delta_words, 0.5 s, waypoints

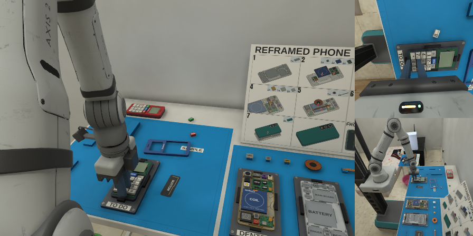R -157 485 451, 1 100 -1, 26 1 97, 15. Camera 518, -3 54 84, 100 6 0

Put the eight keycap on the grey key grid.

R left 10 up 20 away 13 cw 3 open 7
